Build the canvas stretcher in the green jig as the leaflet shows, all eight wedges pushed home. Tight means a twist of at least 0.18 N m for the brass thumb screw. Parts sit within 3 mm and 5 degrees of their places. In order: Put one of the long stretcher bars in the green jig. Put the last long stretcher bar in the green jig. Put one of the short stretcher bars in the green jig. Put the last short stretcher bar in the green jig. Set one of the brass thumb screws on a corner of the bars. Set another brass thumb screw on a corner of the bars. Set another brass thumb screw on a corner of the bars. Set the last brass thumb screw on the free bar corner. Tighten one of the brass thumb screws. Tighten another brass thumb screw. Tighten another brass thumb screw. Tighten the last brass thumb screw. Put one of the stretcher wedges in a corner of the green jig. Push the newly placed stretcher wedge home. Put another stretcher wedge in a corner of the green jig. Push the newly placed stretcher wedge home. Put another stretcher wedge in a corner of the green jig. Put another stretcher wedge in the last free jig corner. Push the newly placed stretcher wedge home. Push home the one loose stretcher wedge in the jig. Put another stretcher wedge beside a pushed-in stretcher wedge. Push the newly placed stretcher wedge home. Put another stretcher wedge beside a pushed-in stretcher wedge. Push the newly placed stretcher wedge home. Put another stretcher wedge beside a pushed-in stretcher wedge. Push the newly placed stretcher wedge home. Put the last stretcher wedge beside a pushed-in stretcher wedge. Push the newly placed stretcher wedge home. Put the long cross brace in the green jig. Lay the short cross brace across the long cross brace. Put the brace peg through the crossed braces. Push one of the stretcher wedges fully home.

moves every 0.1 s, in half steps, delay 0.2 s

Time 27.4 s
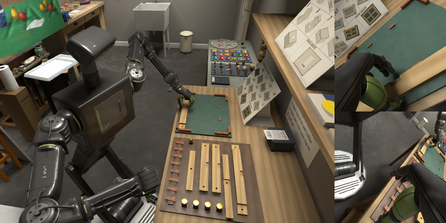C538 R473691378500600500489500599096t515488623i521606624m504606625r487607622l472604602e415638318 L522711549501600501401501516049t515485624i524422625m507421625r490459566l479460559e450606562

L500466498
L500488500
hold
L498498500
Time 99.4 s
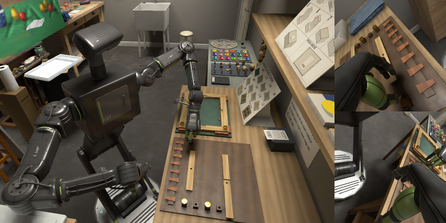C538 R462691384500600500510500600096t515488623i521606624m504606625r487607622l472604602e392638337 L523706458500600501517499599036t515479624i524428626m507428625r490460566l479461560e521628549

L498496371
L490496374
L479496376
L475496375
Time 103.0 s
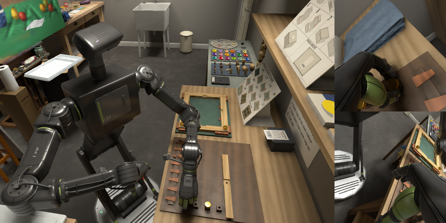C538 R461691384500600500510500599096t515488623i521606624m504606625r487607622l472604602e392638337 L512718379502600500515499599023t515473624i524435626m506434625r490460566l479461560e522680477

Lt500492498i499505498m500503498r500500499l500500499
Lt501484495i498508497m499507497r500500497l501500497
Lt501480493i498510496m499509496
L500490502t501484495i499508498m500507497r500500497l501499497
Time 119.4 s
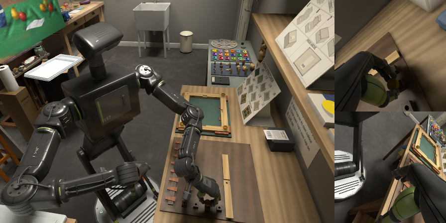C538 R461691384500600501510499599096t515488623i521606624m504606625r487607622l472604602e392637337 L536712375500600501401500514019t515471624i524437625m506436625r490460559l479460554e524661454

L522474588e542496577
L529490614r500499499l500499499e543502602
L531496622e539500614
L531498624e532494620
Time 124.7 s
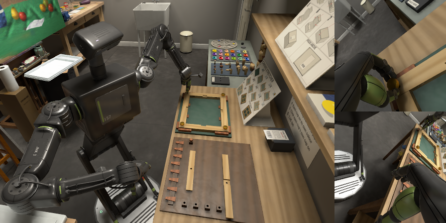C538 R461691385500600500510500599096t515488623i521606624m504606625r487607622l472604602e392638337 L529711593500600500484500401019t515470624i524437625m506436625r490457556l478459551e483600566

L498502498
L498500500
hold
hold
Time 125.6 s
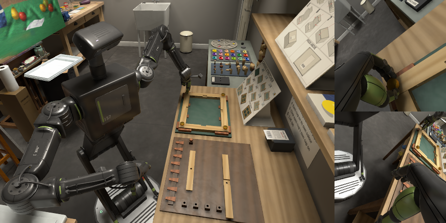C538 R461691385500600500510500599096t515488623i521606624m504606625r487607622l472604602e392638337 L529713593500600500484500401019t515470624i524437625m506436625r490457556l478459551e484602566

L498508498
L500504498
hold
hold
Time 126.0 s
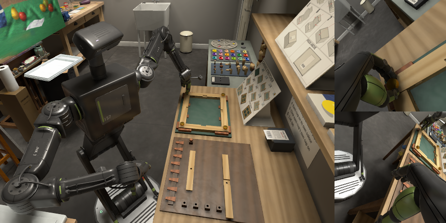C538 R461691385500600500510500599096t515488623i521606624m504606625r487607622l472604602e392638337 L529715593500600500484500401019t515471624i523438625m506436625r490457556l478459551e485603566

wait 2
Rr500499500
Ri501500500m501500500r500480501l501492504
Ri502500500m502500500r501448487l503463506
Ri502500500r502437457l507439486
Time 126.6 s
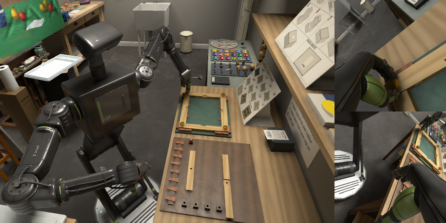C538 R461691385500600500510500599096t515488623i521606624m504606625r487601622l472603603e392638337 L529715593500600500484500401019t515471624i523438625m506436625r490457556l478459551e485603566

Rr502458447l506447460
Rr502486461l505474456
Rr501499487
Rr500500498
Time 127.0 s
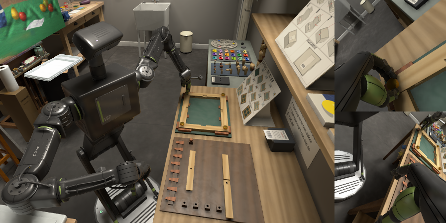C538 R461691385500600500510500599096t515488623i523606624m506606625r490540571l479538572e392638337 L529715593500600500484500401019t515471624i523438625m506436625r490457556l478459551e485603566

R498500498500496500500t500505501i501493501m500494500r500501497l500500495 Lt502486496i499506498m500507497
R492508490500474500500t500512501i501485501m500488500 Lt500495499i500502499m500502499
R485516481500448500500t500513501i500486501m500488500 Lt500501500i500499500m500499500
R484522477500432500500t500513500i500489500m500488500 L500498498t500503500i500497500m500497500
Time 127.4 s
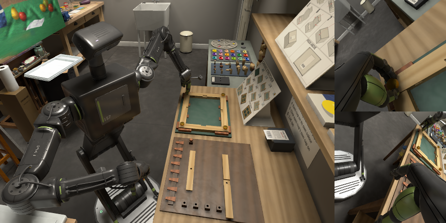C538 R461692384500600500502500600091t515493624i524597626m506600625r490540567l479539561e393638338 L529715593500600500484500401019t515471624i524437625m506436625r490457556l478459551e485603566

R484522477500426500500t500512500i500489500m500488500e548502507 L498496498t500505500i500495500m500495500
R484520477500426500500t500513500i500489500m500488500 L498494498t500507500i500492500m500492500r500500503l500501502
R484516479500426500500t500513500i500489500m500488500 L498488500t500505500r500501504l501502505
R483518480500424502500t500511500i500494500m500488500 L498476500m500497500r500502507l500501504
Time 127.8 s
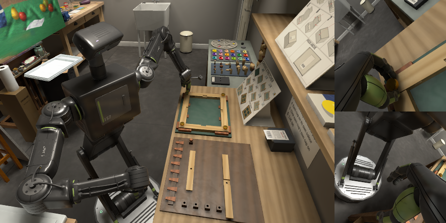C538 R458697379500600501451500587059t515510624i524582626m506585625r490541566l479539560e403640339 L529715593500600500484500401030t515476624i524432625m506430625r490457556l478459552e484603566

R486518479498424500500t500508500i500495500m500495500e544496513 L498468498r500501504
R486518479498424500500t500502500i500496500m500495500e541474510 L502462492r500499503l500500502
R486518479500424500500t500498500i500499500m500499500e541456510 L505460483r500500502
R484520479500426500500t500507499i500495499m500494499r500500499l500501499e533460508 L517468463r500500502
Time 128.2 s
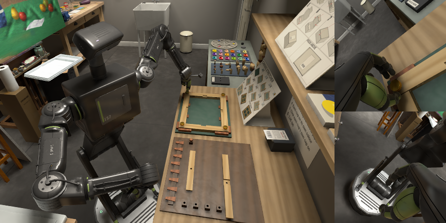C538 R454701374500600500412500547039t515520624i524574626m506575625r490541566l479539560e411638341 L529709592500600500484500401036t515479624i524428625m506427625r490459562l478460556e482598565

R484518479500426500500t500502500i500499500m501499500r500499500e525462507 L530476441r500500502l500500502
R484520479500432500500t500508499i499495499m500496499r500500499l500500499e515480505 L543488417498500500500r500500502
R486516479500442500500t500498500i500501500m500502500r500500501l501500500e504490501 L549494404
R491512486500466500500e500500500 L555498393r500501501l501500501
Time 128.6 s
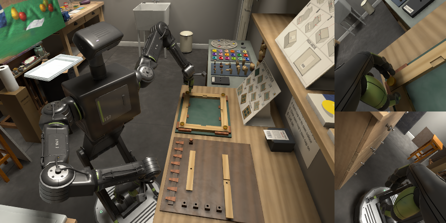C538 R451705370499600500400499494033t515524624i524571625m506571625r490540566l479539559e416631343 L535704580500600500484500401036t515479624i524428625m506427625r490459565l478460558e484597564

R495502495500488500500l500500501e502496500 L556498389
R498498500 L555498386l501501501
L547500383500502500500
L533498380500514500500
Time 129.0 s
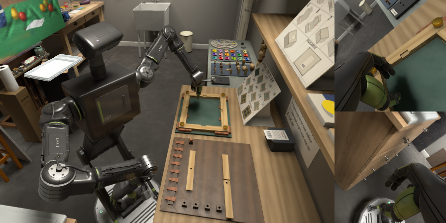C538 R450707368499600500402499478036t515522624i524572625m506573625r490540567l479539560e416630343 L548704557500600500484500401036t515479624i524428625m506427625r490460566l479461559e496605562

L522498376500530500500
L514498374498548500500
L510498376498564500500
L504498376498574498500
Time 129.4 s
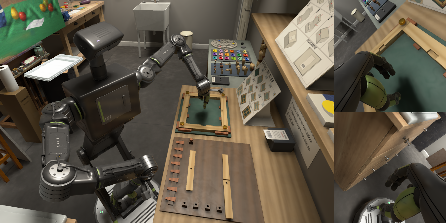C538 R450707368499600500402499479036t515521624i524572625m506573625r490540567l478539560e416630343 L554704530499600500464500407036t515479624i524428625m506427625r490460566l479461560e508615558

L497498377498580498500
L484498383498582500500
L473498389500582500500
L466498392500582500500
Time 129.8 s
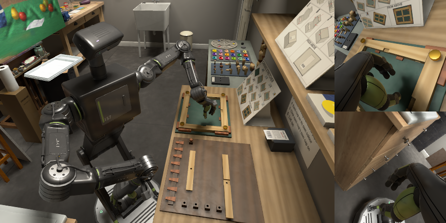C538 R450707368499600500402499479036t515521624i524572625m506573625r490540567l478539560e416630343 L554704503500600500418500442036t515479624i524428625m506427625r490460566l479461560e515621554

L464498393498582500500
L463498397498582500500
L459498398498580500500
L450500403498580498500
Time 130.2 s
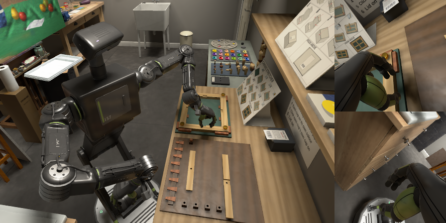C538 R450707368499600500402499479036t515521624i524572625m506573625r490540567l478539560e416630343 L547704480500600501400500500036t515479624i524428625m506427625r490460566l479461560e519627551

L439500405498582498500
L430500407500582500500
L424500408500580500500
L426502410498576500500e527546456
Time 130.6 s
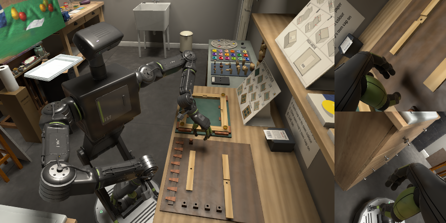C538 R450707368499600500402499479036t515521624i524572625m506573625r490540567l478539560e416630343 L535705459501600502418500558036t515479624i524428625m506427625r490460566l479461560e523635546

L429502415498568500500e530544451
L439500427500556500500
L449500439500544500500
L460500454500532500500
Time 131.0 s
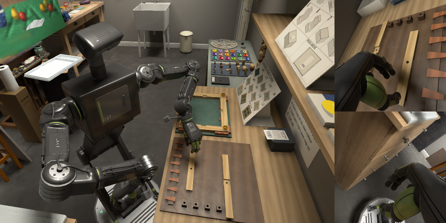C538 R450707368499600500402499479036t515521624i524572625m506573625r490540567l478539560e416630343 L520706441502600501457500590036t515479624i524428625m506427625r490460566l479461560e530645535

L470500468498522500500
L483498484
L493498495500502500500
hold
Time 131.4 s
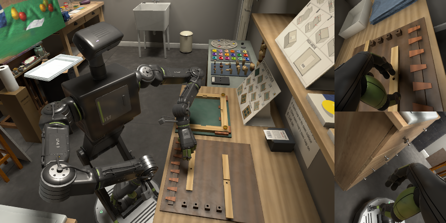C538 R450707368499600500402499479036t515521624i524572625m506573625r490540567l478539560e417630343 L514706433502600500473500596036t515479624i524428625m506427625r490460566l479461560e532650528

L498498500500500500500
L498498502
hold
B498503503
B493511511
B486523523
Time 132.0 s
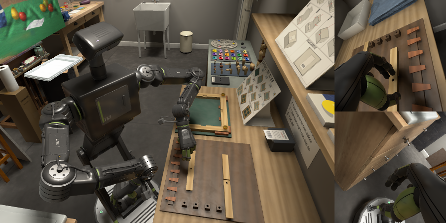C538 R450707368499600500402499479036t515521624i524572625m506573625r490540567l478539560e417630343 L514706433502600501473500596036t515479624i524428625m506427625r490460566l479461560e532650529

B479535534
B474544543
L502498511 B470550549
B468552551
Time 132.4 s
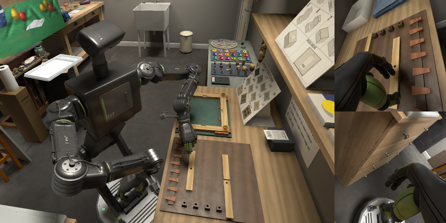C538 R460707383499600501404500471036t515521624i524572625m506573625r490540567l478539560e432630359 L518706453502600501466500594036t515479624i524428625m506427625r490460566l479461560e528650555

B468550550
B471545546
B476538539
B482529529
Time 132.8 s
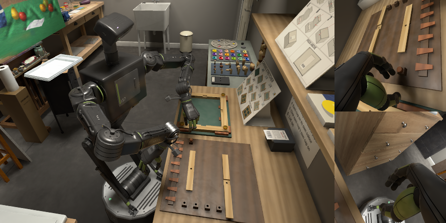C538 R477706418499600500410499457036t515521624i524572625m506573625r490540567l478539560e452630387 L524706495502600501452500588036t515479624i524428625m506427625r490460566l479461560e519650595

B489518518
B496508508
B500508507
B499517514
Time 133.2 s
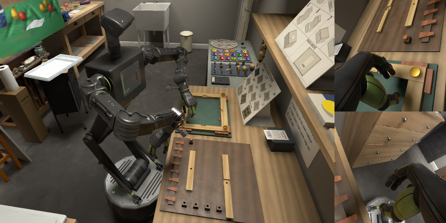C538 R483706435499600499413499450036t515521624i524572625m506573625r490540567l478539560e458630400 L524706516502600501445501584036t515479624i524428625m506427625r490460566l479461560e513651611

B496530525
B494541535
B493550541
B492554545
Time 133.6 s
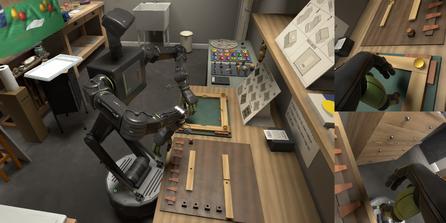C538 R490707444499600501416500446036t515521624i524572625m506573625r490540567l478539560e471630414 L527706527502600502441499581036t515479624i524428625m506427625r490460566l479461560e509650629

B492555546
B492553545
B492549541
B493542536
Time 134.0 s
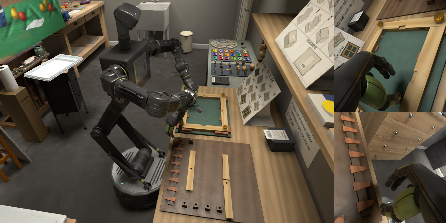C538 R506707479499600500424499435036t515521624i524572625m506573625r490540567l478539560e491630444 L531706566502600501431500572036t515479624i524428625m506427625r490460566l479461560e500650662

B495533529
B497523520
B499511509
hold
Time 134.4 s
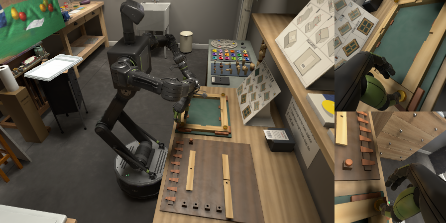C538 R514706504499600499431499427036t515521624i524572625m506573625r490540567l478539560e501630464 L530706594502600501424500565036t515479624i524428625m506427625r490460566l479461560e491650682

hold
hold
hold
hold
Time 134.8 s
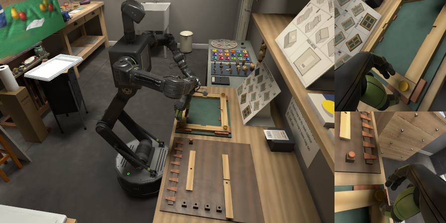C538 R515707504499600500432499427036t515521624i524572625m506573625r490540567l478539560e501630465 L530706594502600502423500564036t515479624i524428625m506427625r490460566l479461560e491650683

hold
hold
hold
R497506493 L493504495
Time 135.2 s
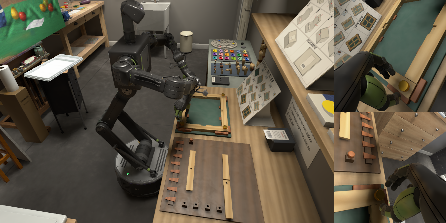C538 R515707506499600500432499427036t515521624i524572625m506573625r490540567l478539560e502630465 L530706595502600502423500564036t515479624i524428625m506427625r490460566l479461560e491650683

R496512489 L487510491
R496514489498500500500 L485512491
R496514491 L487510491
hold
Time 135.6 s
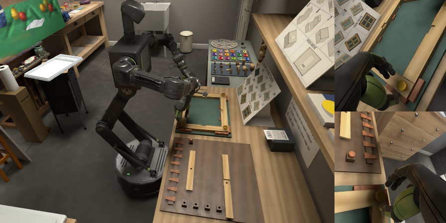C538 R515708504499600500432499427036t515521624i524572625m506573625r490540567l478539560e501631465 L529708594502600502423500564036t515479624i524428625m506427625r490460566l479461560e491652683

R497502495
R498498498
hold
hold
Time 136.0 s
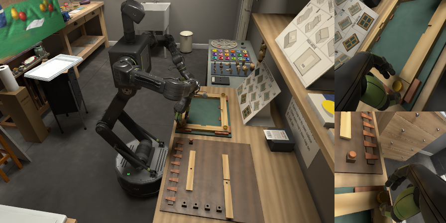C538 R514710503499600499432499427036t515521624i524572625m506573625r490540567l478539560e501632465 L528709594502600502423500564036t515479624i524428625m506427625r490460566l479461560e491652682

hold
L498498500
L496498499
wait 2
L498498500
hold
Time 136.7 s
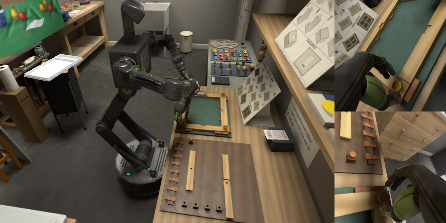C538 R514710503499600499432499427036t515521624i524572625m506573625r490540567l478539560e501632465 L527709594502600502423500564036t515479624i524428625m506427625r490460566l479461560e491652683

R498504500t500503500i500499500m500499500r500500499l500500499 L500504500t500498500m500501500
R496514501t501512498i499495499m500495499r500500498l500500498 L500516502t501491499i500503500m500504499r500500498l500500498
R496522501t500505500i500498500m500498500r500500499l500500499 L500524502t500497500i500501500m500502500r500500499l500500499
R496524499t501513497i499494499m500494498r500500498l501500498 L500524500t501491499i499505500m500505499r500500498l500499498
R498518500t499494501i500501501m500501501r500500501l501500501 L500516500t500503501i500500501m500500501r500500501l500500501
R498510500 L498510500
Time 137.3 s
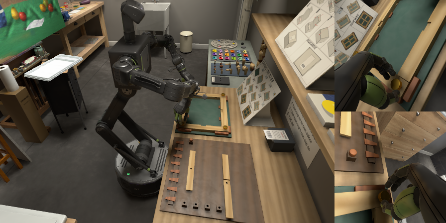C538 R514714504499600499432498427026t516529623i523569625m506570624r490540565l478539559e501635465 L528713594501600502423500564029t515474624i524430625m506430625r490460565l479461558e490654682

R496506497t499490502i501503501 L498504498
Rt500496501 Lm500499500
Rt500499500
hold
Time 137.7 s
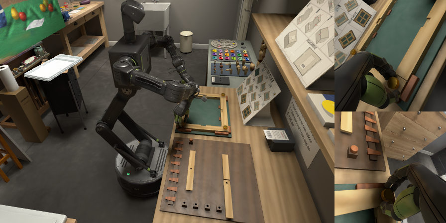C538 R514716504499600499432499427032t515523624i524570626m506570625r490540566l479539559e502636466 L528715594501600502423500564031t515476625i524430626m506430626r490460566l478461559e490655682

hold
R498498500500506500500t500505500i500494500m500495500 L496498499500506500500t500494500i500507500m500505500
R498498500500512500500 L498498500500512500500
R498498498500514500500i500494500m500495500 L498498500500514500500t500494500i500507500m500505500
R498500498500514500500t500504500i500496500m500495500 L498498500500514500500t500498499i500503499m500501499
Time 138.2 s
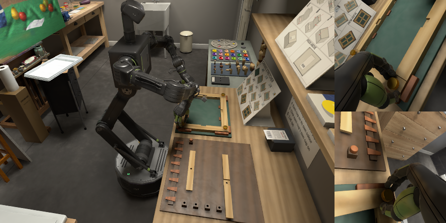C538 R514716504499600499430498429028t515525624i524567626m506568625r490540566l479539559e501636465 L528715594502600502425500566026t515474625i524433626m506432626r490460566l478461559e490654682

R498500500500514498500t500504500i500499500m500499500 L498498502500514500500t500492497i499505498m500503498r500500499l501500499
R500498500500514498500t501500500i500498499m500499499 L498500502500514500500t501485495i499508497m500506497r500500497l501500497
R500498500500514500500t501507498i499494498m500495498r500500499l500500499 L498498500500514500500t501483495i498511497m500508497
R498500500500516500500t502515495i498490497m500491496r500500497l500500497 L498498500500516500500r500500497l501500497
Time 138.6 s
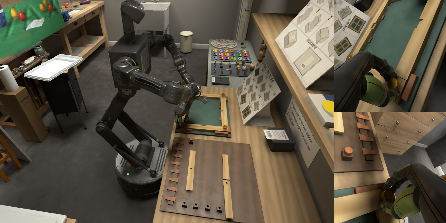C538 R514716504500600499423499437022t515528625i524564626m506566626r490540566l479539559e501637464 L528715594502600502433500574020t516470624i524435626m506434625r490460565l479461559e490652683

R498500498500536500500t502521493i498489496m500488495e494502491 L496500499500536500500t501483495i498511497m500509498r500500497l501499497e514470501
R498500498502556500500i498489497r500500497l501500497 L496500501502558500500m500508497e527452499
R498500498502566500500r500500497l501501498 L498500502502566500500t502481494i499511496m499509497r500500497l500500498e529456496
R498500498500568498500t503519494l501501498 L500502502500566500500i498512496r500500497l500500498
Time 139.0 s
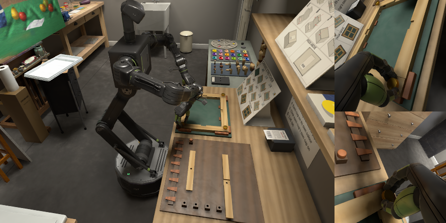C538 R514716503499600499411498455019t515530624i524562625m507565625r490540563l479539557e499637462 L528715594502600502450500587019t515469624i524436626m506435625r490460561l479460555e493646683

R498500498500568498500r500500497l500500498 L500502502500568500500l500500498
R499502496500566500500 L500502502500568500500r500499498l500499498
R501502496500574500500r500500497l500500498e468504465 L500502500500576500500
R499502496500594498500 L500502500502594500500
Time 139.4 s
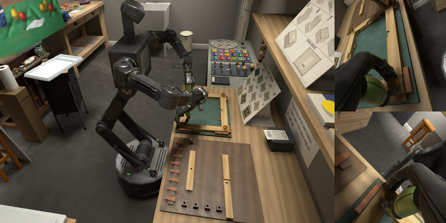C538 R514716503499600499400499504018t514530624i524562625m507565625r491540560l479540554e493640456 L528715594502600501498499600018t516469624i524436625m505435625r490460558l479460552e498643680

R499504494500606498500e434502440 L502502500502608500500t501482494r499499499l500499499e567514438
R499504494500610498500t504519494r499501498l500501499 L502502498500614500500
R499504494500612498500e416496441 L501502496500614500500
R499504494500614498500 L501502496502614500500t500482494r500499499
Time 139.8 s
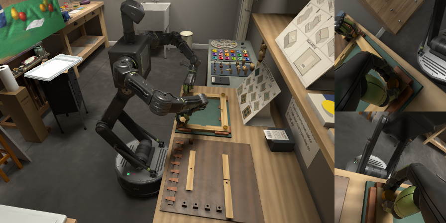C538 R513717503499600500426499568018t514530624i524562626m507565625r491540558l479540552e481640444 L528715594502600499564499577018t516469624i524436625m505435625r490459557l479459551e511646669

R499504494500608500500m499488496r500502499l500501499 L501502496502608500500e555504417
R498504491498596498500e433484469 L501502494502596500500
R498506491498586498500e446474475 L501502494502588500500
R497506493498576498500i498487495e462476485 L501502494502578498500
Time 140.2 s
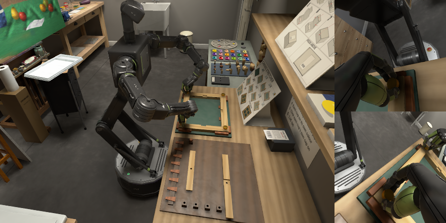C538 R513717504498600501498499600018t516531624i524563626m506565625r490542556l478542551e464637435 L529715594501600498600500508018t516469624i524436625m505435625r490458556l478459551e522646653

R497506493498564500500 L501502496502566498500
R497506495498558500500e467514492 L501502496500560498500
R497506495498556500500 L499502494500558498500
R497504493498538498500e473522495 L499502494500538498500
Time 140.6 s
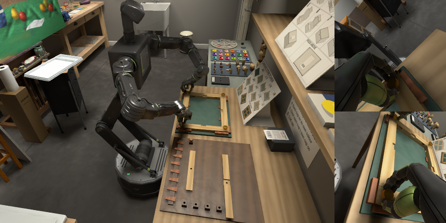C538 R513717504499600501550500587018t517531624i525563625m506565625r490542556l478542551e456635432 L529715593499600498589500455018t516469624i524436625m505435625r490458556l478459551e526646643

R497504493498516500500t500518494i497488496 L499502496500516500500
hold
hold
R497504493498492500500t500515495i498489497m499490496 L499500496500492498500t499485495i499510497m501508497r500499500
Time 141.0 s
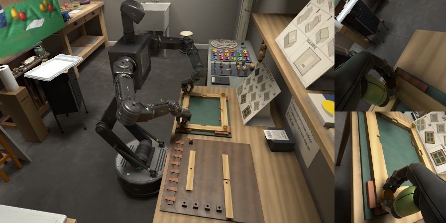C538 R513717504499600501568500573018t517531624i525563625m506565625r490543556l478542551e453638432 L529715593499600498577500436018t516469624i524436626m505435625r490458556l478459551e527645641

R497502493498480500500t500506498i499495499m500496499 L499498496500482498500t499494498i499504499m500503499
R497502493498464500500t500499500i500501500m500501500 L499500496500466498500t500501500i500499500m500499500r500501500
R497502493498450500500t499497500i500502500m500503500 L498500498500450498500t501503500i499497500m499498500r500501500e492502523
R497502493498442500500t499495500i500504499m500504500e531490508 L498500498500444498500t501505500i500496500m499496500
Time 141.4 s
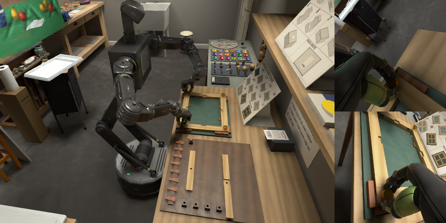C538 R513716504499600501561499579019t517531624i525564626m506565625r490543556l478542551e455637432 L529715593499600499582500443019t515469624i524435626m506434625r490457556l478459551e526646642

R496502497498438500500 L498498500500440500500
R498500500498424500500m500502500 L496498501500426500500m500499500
R498498502500410500500e561510524 L495500505500412500500m500501499
R500498502500398500500i499497500 L495498505500402498500i499499500m501501500r500500501l500501501
